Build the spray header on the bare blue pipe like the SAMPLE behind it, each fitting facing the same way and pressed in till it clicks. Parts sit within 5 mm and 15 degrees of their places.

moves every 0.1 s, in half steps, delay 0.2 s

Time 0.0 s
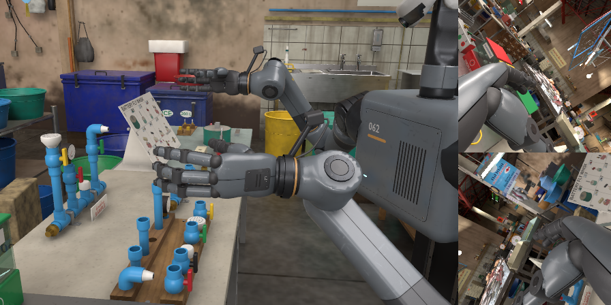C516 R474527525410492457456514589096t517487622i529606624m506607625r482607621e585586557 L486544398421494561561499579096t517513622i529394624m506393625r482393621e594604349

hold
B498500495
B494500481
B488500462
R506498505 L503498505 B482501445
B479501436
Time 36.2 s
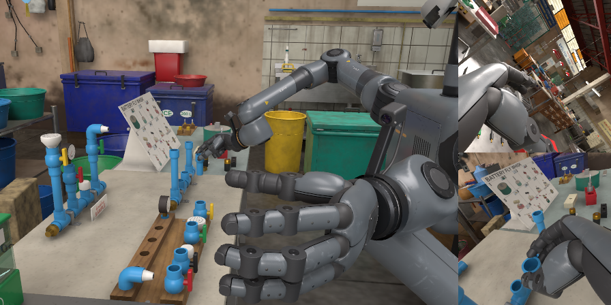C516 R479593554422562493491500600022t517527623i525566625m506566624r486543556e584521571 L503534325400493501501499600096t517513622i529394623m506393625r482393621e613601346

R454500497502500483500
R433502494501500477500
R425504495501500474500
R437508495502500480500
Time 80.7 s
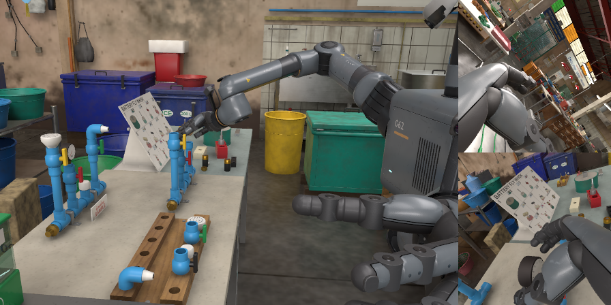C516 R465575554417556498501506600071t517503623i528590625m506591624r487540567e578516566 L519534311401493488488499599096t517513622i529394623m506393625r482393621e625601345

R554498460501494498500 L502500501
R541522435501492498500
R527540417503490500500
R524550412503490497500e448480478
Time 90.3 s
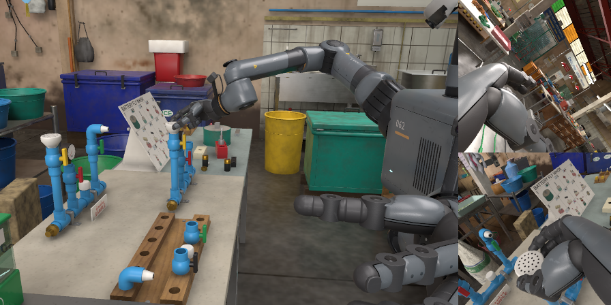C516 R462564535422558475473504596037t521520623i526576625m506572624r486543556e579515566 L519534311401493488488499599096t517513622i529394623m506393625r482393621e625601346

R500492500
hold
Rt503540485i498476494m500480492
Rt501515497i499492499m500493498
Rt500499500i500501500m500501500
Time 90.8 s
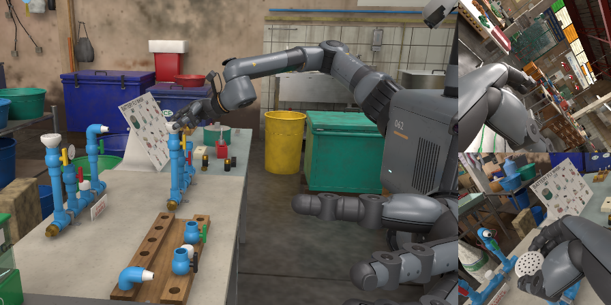C516 R462564535423559475473506596038t520520624i526576625m506572625r486543556e579514566 L519534311401493488488499599096t517513622i529394623m506393625r482393621e625601345

Rt500499500i500501500m500501500
Rt500499500i500502500m500502500
Rt501499500i500502500m500501500
Rt500495499i501505500m500504499r500499502
R500500497t499489499i501510500m500510499r500499505 L501500498
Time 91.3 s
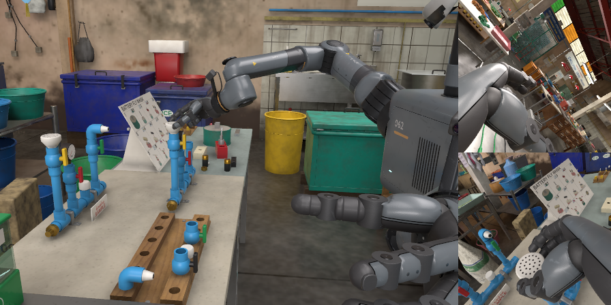C516 R462563535423558475473505596044t519517624i526578625m506576625r486543556e579514566 L519534311401493488488499599096t517513622i529394623m506393625r482393621e625601346

Rt498487500i501513500m500516499r500499505
Rt498492500i501509499m500513499r500499505
Ri500503499m500504500r500499505
Rt499500500i500498500m500498500r500499504
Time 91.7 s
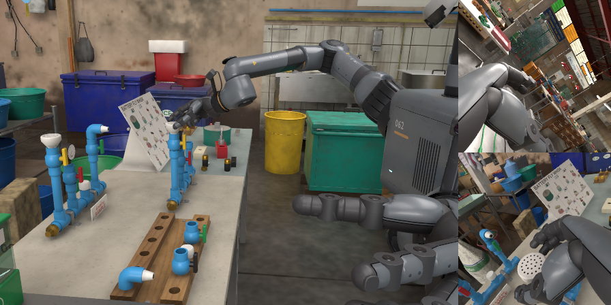C516 R462563534423558475473505596069t518505623i528590625m506591624r487542562e579514566 L519534311401493488488499599096t517513622i529394623m506393625r482393621e625601346

Rt499501500r500499503
hold
Ri500499500
Rr500500501
hold
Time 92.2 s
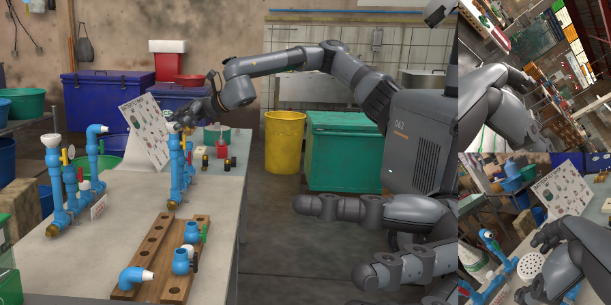C516 R462563534423558475473505596067t517505623i527588625m506589624r487540567e579514566 L519534311401493488488499599096t517513622i529394623m506393625r482393621e625601346

hold
R504498501
R519486506
R539476507
R559484496
R571502477
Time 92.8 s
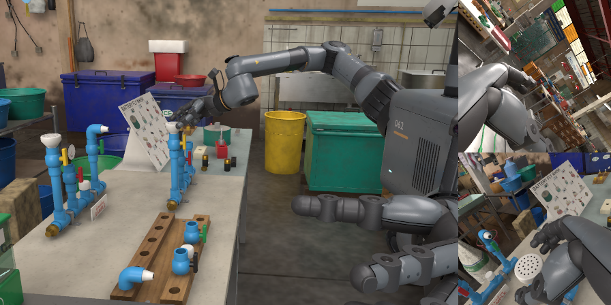C516 R466561535423559475473505596067t517505623i527588625m506589624r487540567e584516568 L519534311401494488488499599096t517513622i529394623m506393625r482393621e625601346

R566528452502500501500
R556550430
R546562418
R537564415502500501500e427462468
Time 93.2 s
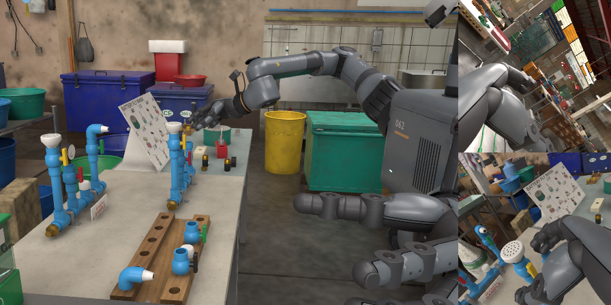C516 R480566526422558476473504596067t517505623i527588625m506589624r487540567e589518570 L519534311401493488488499599096t517513622i529394623m506393625r482393621e625601346

R531564413e405458454
R525560411503502500500e388464439
R521566409501502498500e377478421
R517564408502500501500
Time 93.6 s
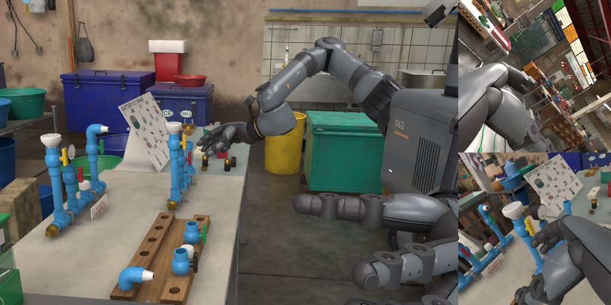C516 R488579508422558477474502596067t517505623i527588625m506589624r487540567e569511560 L519534311401493488488499599096t517513622i529394623m506393625r482393621e625601346

R512562407
R512562407
R510562407503500500500
R507558413
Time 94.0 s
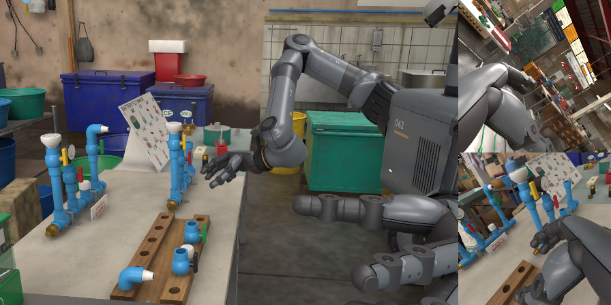C516 R491593488421557478474501597067t517505623i527588625m506589624r487540567e545513540 L519534311401494488488499599096t517513622i529394623m506393625r482393621e625601346

R505548427
R504534447
R504518474
R501504493
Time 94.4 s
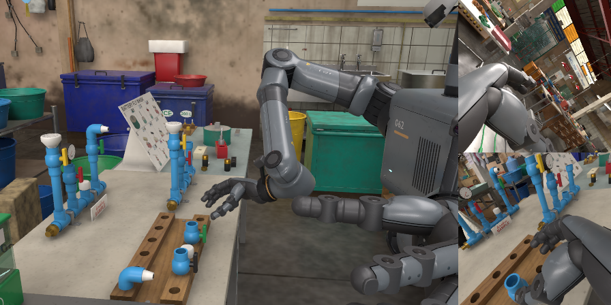C516 R492604472421558479474500597067t517505623i527588625m506589624r487540567e533522523 L519534311401494488488499599096t517513622i529394623m506393625r482393621e625601346

R500500503 L500500503
R499500502e501494496 L500500500
R500500500
hold
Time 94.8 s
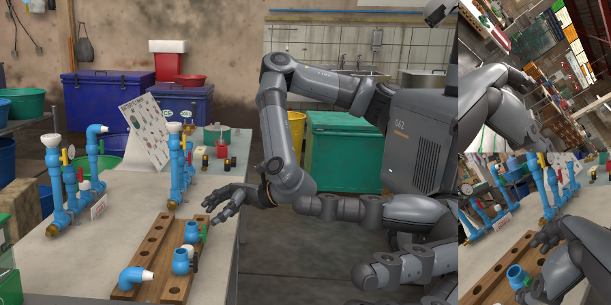C516 R492604471421558479474500597067t517505623i527588625m506589624r487540567e533523521 L519534311401493488489499599096t517513622i529394623m506393625r482393621e625601346

hold
hold
R499498502
hold
hold
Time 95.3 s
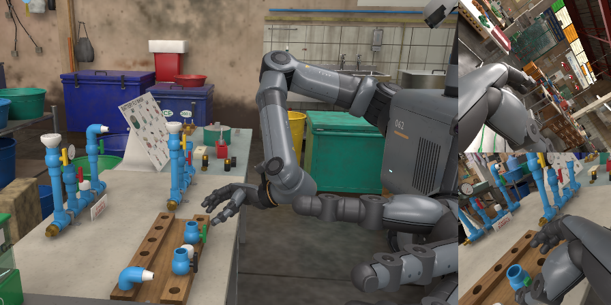C516 R492604471421558479474500597067t517505623i527588625m506589624r487540567e533522521 L519534311401493488488499599096t517513622i529394623m506393625r482393621e625601346

hold
R493504499t500506500i500495500m500495500
R487510497500500503500
R484512497t500506500i500495500m500495500
R484512497t500505500i500495500m500495500
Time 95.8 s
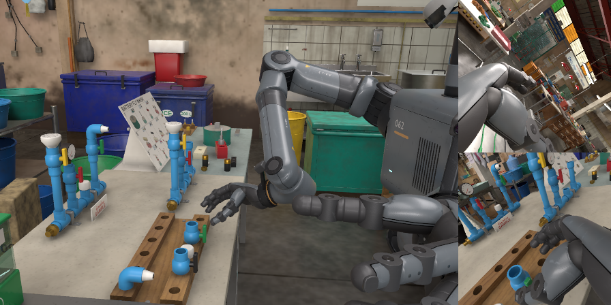C516 R491605471421557479474500597062t517508623i527586625m506586624r487540567e532523521 L519534311401493488488499599096t517513622i529394623m506393625r482393621e625601346

R483514495t500505500i500495500m500495500
R481516494i500495500m500495500
R478516494t500504500i500495500m500495500
R477516496502502501500t500504500i500495500m500495500
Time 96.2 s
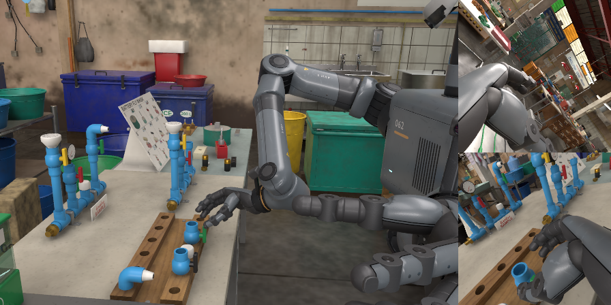C516 R487608470420557479474500597049t517514623i527579625m506580624r487540567e531525519 L519534311401493488488499599096t517513622i529394623m506393625r482393621e625601346

R477516496i500495500m500495500
R478516494500500500500t500503500i500495500m500496500
R486510495t500504500i500495500m500495500
R496502499i500495500m500496500
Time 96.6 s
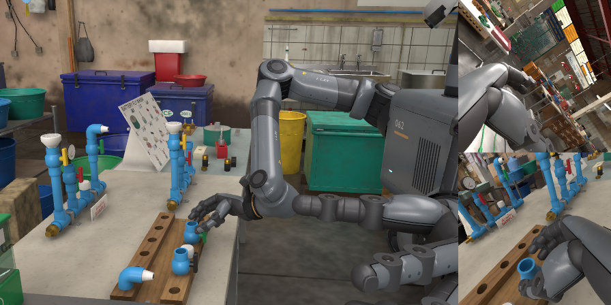C516 R482611469420556480475499597039t517518623i526574625m506574624r487540567e530528517 L519534311401493488488499599096t517513622i529394623m506393625r482393621e625601346

Rt500504500i499495500m500496500
Rt500504500i499495500m500501500
Rt500504500i499495500
Rt500504500i499494500
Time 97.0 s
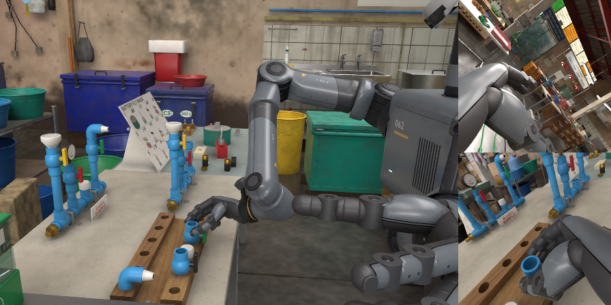C516 R481612469420556480475499597030t517522623i525567625m506570624r487540567e530529517 L519534311401493488488499599096t517513622i529394623m506393625r482393621e625601346

Ri500497499m500497499
Rt501513497i499493497m500492498r500500497
Rt502522494i499489496m500489497
Rt503525492i499488496m500490497r500500497
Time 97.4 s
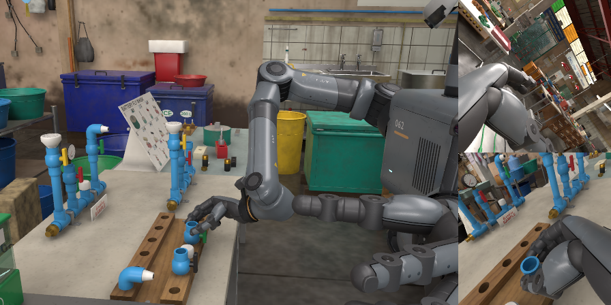C516 R481612468420556480475499597027t517524624i525565625m506570624r487540567e530529517 L519534311401493488488499599096t517513622i529394623m506393625r482393621e625601346

Rt503525492i499486496m500488496r500500497
R501500498t503525492r500500497
Ri499485495m500487496r500500497
Rt503525491i499484495m500487495r500500497
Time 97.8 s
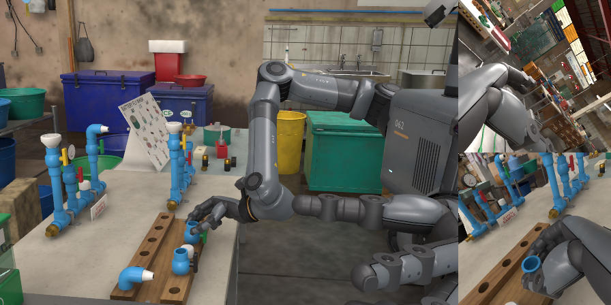C516 R481612469420557480475499597024t517527623i525565625m506569624r487540563e530529516 L519534311401493488488499599096t517513622i529394623m506393625r482393621e625601346

Rt503526491m500486495
Rr500501497
R500490500
R500470500
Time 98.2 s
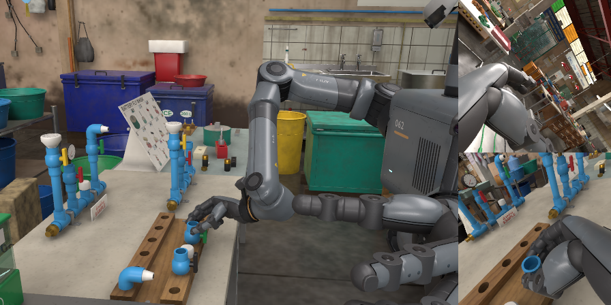C516 R481612468420557480475499597023t517527623i525564625m506569624r487541559e530529516 L519534311401493488488499599096t517513622i529394623m506393625r482393621e625601346

R500450500r500501499
R500438503
R502442525
R501454559
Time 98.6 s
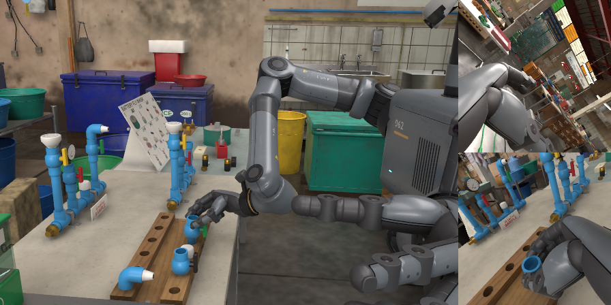C516 R481605468420557479475499597023t516527623i525564625m506568624r487542557e532523519 L519534311401493488488499599096t517513622i529394623m506393625r482393621e625601346

R503466588
R504474602 L499498504
R504478605
R502480603
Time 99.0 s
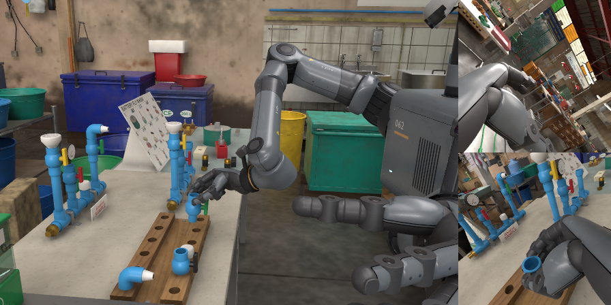C516 R482595482420557479474499597023t516527623i525564625m506568624r487542557e541515536 L519534311401493488489499599096t517513622i529394623m506393625r482393621e625601346

R502478603500502500500e579484580 L501500498
R504478602
R504478602 L503500500
R502480603
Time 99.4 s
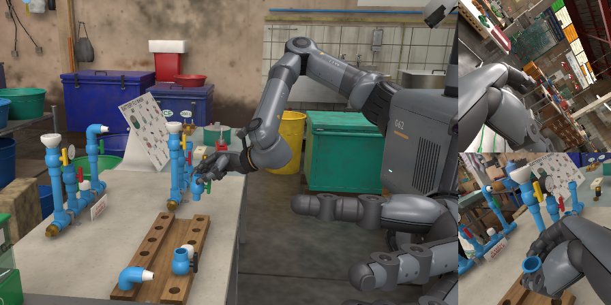C516 R482591505420557480475500597023t516527623i525564625m506568624r487542557e559512554 L519534311401493489489499599096t517513622i529394623m506393625r482393621e625601346

R502480603
R502478603501502498500
R504476605
R504478605
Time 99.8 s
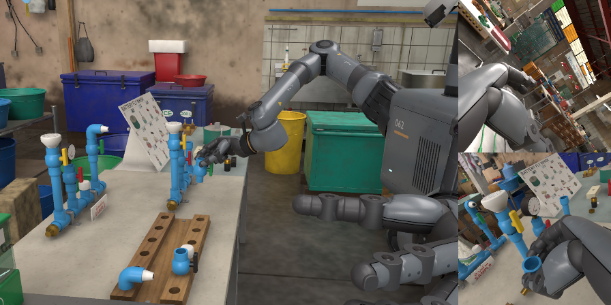C516 R482586527420557480475500597023t516527623i525564625m506568624r487542557e582518568 L519534311401493489489499599096t517513622i529394623m506393625r482393621e626601346

R504478605
R501478605
R502480603
R502478603e557522499
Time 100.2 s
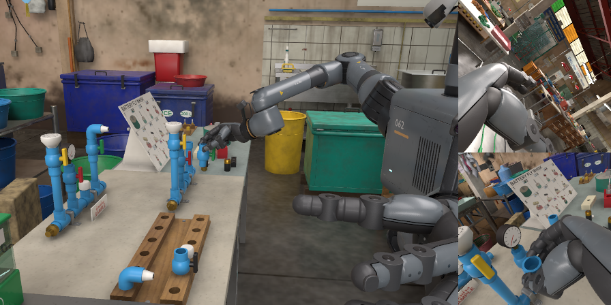C516 R483581550420557480475500597023t516527623i525564625m506568624r487542557e602525572 L519534311401493489489499599096t517513622i529394623m506393625r482393621e626601346

R504478605e545518497
R505478603500502500500t505525491m500486494r500501499e532508497
R504478602e521502497
R502480600e513498498
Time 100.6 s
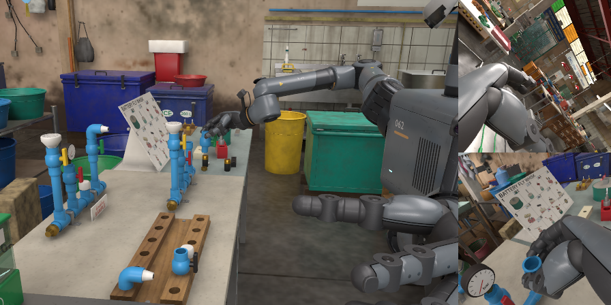C516 R483577572420557480476500597023t516527623i525564625m506568624r487542557e612529572 L519534311401493488488499599096t517513622i529394623m506393625r482393621e625601346

R503482588e504496498
R503486566
R501490541t502525492
R501496517
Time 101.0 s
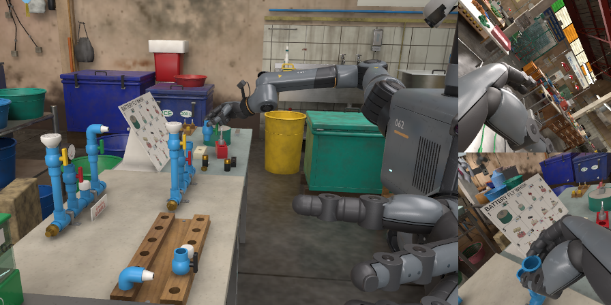C516 R483573592420557481476500597023t519527623i525565625m506568624r486543556e614528572 L519534311401493488489499599096t517513622i529394623m506393625r482393621e626601346

hold
hold
hold
hold
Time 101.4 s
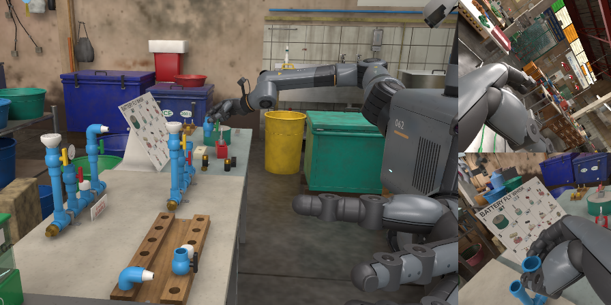C516 R484572596420557481476500597023t518527623i525565625m506567624r486543556e614527572 L519534311401493488488499599096t517513622i529394623m506393625r482393621e625601346

hold
R501500498
Rt501526492
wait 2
R484500497502498491500
R466498494505498486500
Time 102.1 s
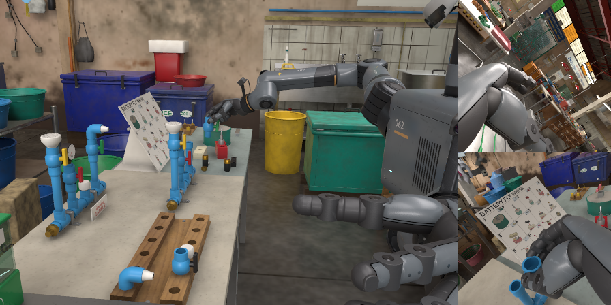C516 R484572596420557481476500597023t517526623i525564625m506568624r486543556e614527572 L519534311401493488488499599096t517513622i529394623m506393625r482393621e625601346

R448498489509500481500
R441500488511500478500
R438498486510500477500
R441500488510500477500
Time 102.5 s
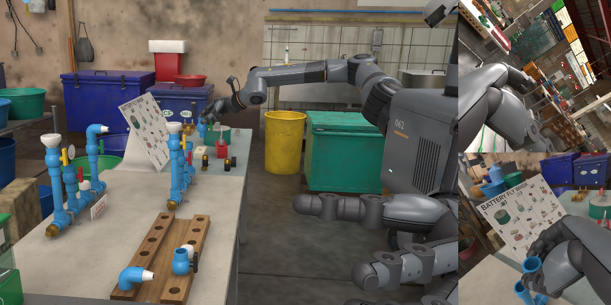C516 R474572594429568484475497597023t517526623i525564625m506567624r486543556e601523572 L519534311401493488488499599096t517513622i529394623m506393625r482393621e625601346

R454508492507500483500
R468516494506500490500
R486518498504500495500
R494516500501500498500 L500498500
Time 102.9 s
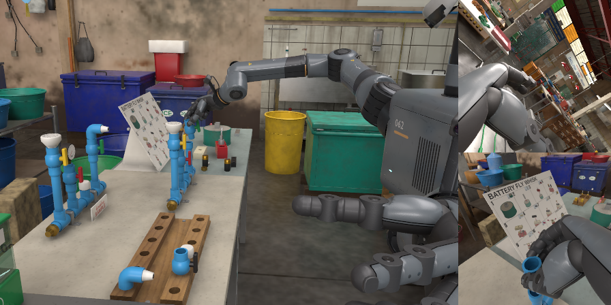C516 R464575592439578488474495597023t517526623i525564625m506568624r486543556e587520570 L519534311401494488488499599096t517513622i529394623m506393625r482393621e626601346

R494510500
R491506498 L500500500
R498506499498500511500
R511508502496500523500 L500500500
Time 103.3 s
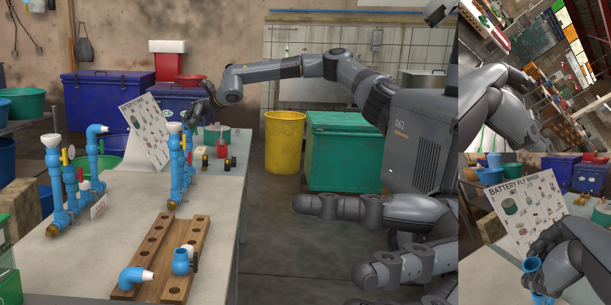C516 R463577592439579488474495596023t517526623i525564625m506567624r486543556e585520570 L519534311401493488488499599096t517513622i529394623m506393625r482393621e625601346

R520508504495500527500
R519512503496500526500
R510510501497500516500
hold
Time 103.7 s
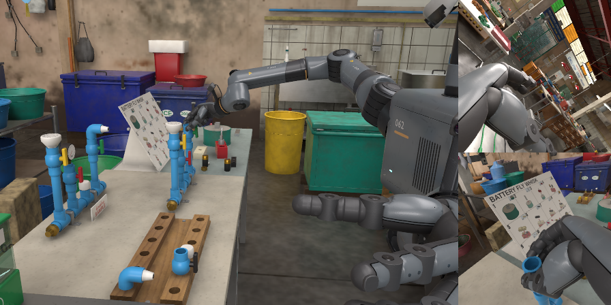C516 R465579592426566486475494597023t517526623i525564625m506567624r486543556e591521571 L519534311401493488488499599096t517513622i529394623m506393625r482393621e625601346

R500500500
hold
hold
hold
R500498500
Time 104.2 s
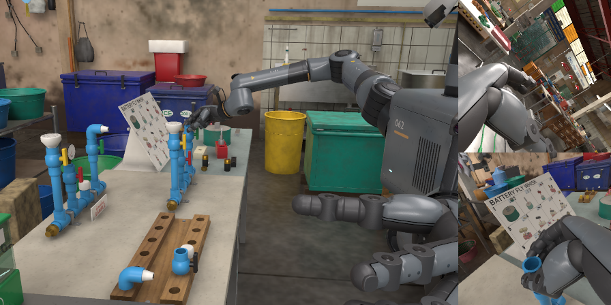C516 R466579592425564485476494597023t517526623i525564625m506567624r486543556e591522571 L519534311401493488488499599096t517513622i529394623m506393625r482393621e625601346

hold
hold
R500498500
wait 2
R502510501t505539483i498478491m500481491r500500501
R502520501t506546475i498474488m500477488
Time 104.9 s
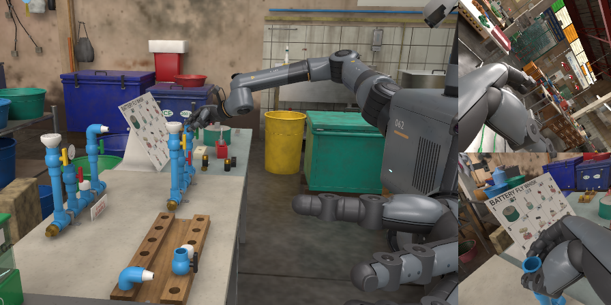C516 R466579592425564485476494597023t517526623i525564625m506567624r486543556e591522571 L519534311401493488488499599096t517513622i529394623m506393625r482393621e625601346

R500526500t507548474i498471488m500474487
R500528500i498471487
R500538500
R499544502t506547474m500474488r500500499
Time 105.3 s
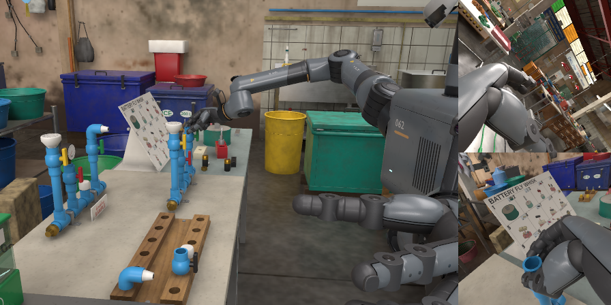C516 R466581592424564485476493597022t517528623i525565625m506568624r486543557e590522571 L519534311401493488488499599096t517513622i529394623m506393625r482393621e625601346

R500544503498500496500
hold
hold
R497528503
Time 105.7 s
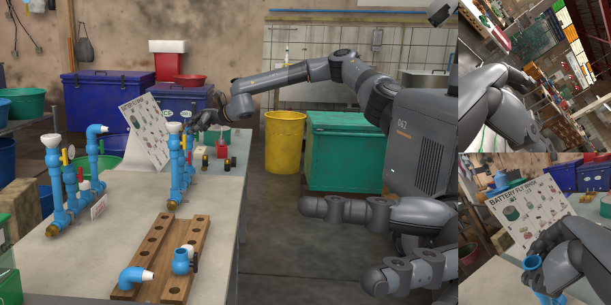C516 R466582592423562486476492597021t518529623i525565625m506568625r486543556e589522571 L520534310401493488489499599096t517513622i529394623m506393625r482393621e625601346

R497514503
R499502504
R500490503
R499490502
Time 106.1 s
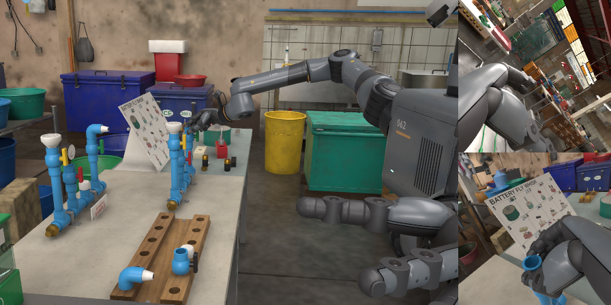C516 R466581592424564485475493597021t518529623i525565625m506568625r486543556e590522571 L519534311401493488488499599096t517513622i529394623m506393625r482393621e625601346

hold
R502492501 L502500501
hold
Rt506538483i498477492m500480491 L500500500
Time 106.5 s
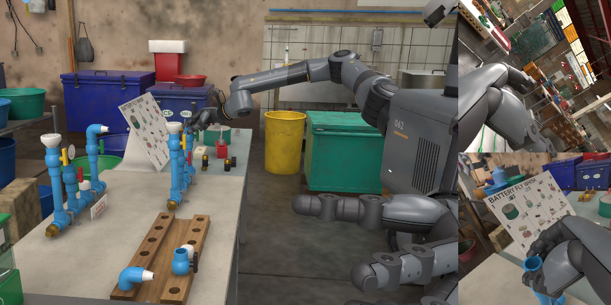C516 R466581592425565485476494597021t516529623i525565625m506568625r486543556e591522571 L519534311401493488488499599096t517513622i529394623m506393625r482393621e625601346

Rt502514496i499492498m500493497
Rt500499500i500501500m500501500
Rt500499500
Rt500499499i500502499m500503500
R502498501t501499499i500502499m500504500
